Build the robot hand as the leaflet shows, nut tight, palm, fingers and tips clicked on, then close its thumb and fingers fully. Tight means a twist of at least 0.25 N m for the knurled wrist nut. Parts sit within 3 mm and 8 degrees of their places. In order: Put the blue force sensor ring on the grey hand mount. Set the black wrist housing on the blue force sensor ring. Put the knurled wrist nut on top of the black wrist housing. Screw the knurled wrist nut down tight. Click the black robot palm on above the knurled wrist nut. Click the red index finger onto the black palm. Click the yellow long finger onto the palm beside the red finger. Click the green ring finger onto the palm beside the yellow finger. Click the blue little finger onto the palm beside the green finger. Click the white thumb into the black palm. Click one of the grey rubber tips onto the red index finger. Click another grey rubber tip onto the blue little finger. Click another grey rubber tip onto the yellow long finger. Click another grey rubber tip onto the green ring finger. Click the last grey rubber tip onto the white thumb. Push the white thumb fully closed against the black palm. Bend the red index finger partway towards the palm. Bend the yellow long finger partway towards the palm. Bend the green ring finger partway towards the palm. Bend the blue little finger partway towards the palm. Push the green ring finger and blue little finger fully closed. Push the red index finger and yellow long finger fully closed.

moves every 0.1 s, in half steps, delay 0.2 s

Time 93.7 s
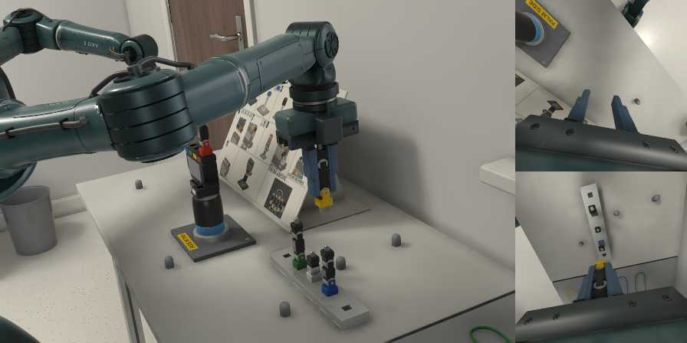C521 R518596460500600500591500542016e472545401 L436611574500600500418500558040e367543604

R455448577
R455450577e508462549
R455454579502500500500
R454462581
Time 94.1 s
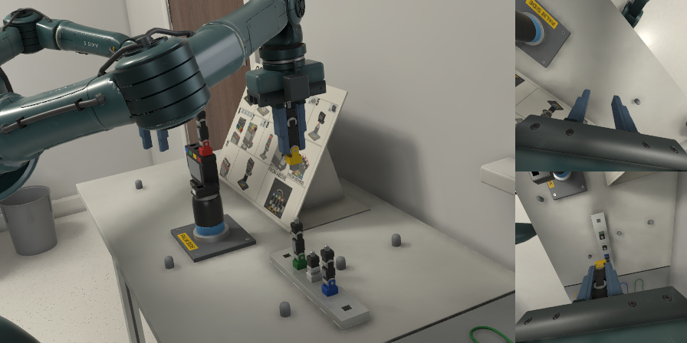C521 R507583478500600499591501542016e475539410 L436611574500600500418500558040e367543604

R450474584
R449484586
R449494586
R449502586e501482571
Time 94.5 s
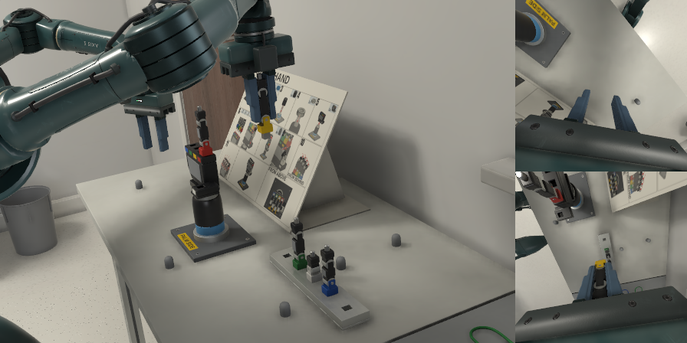C521 R498576494500600500591500542016e476532423 L436611574500600500418500558040e367543604

R449508588e497484574
R449510588e494490577
R448510583e491494573
R448510572e489496566
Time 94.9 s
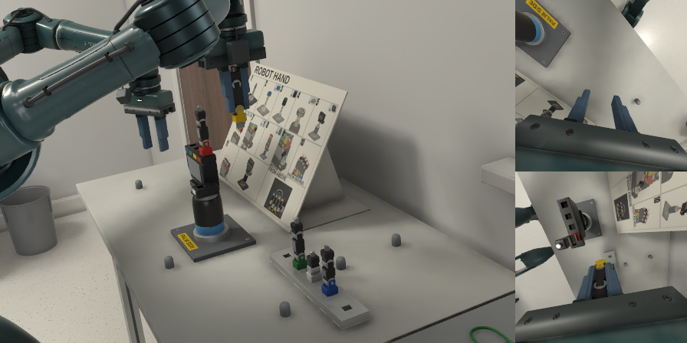C521 R485576515500600499591500542016e477528439 L436611574500600500418500558040e367543604

R446508544e492496539
R446508514e496494509
R451506490
R459504482
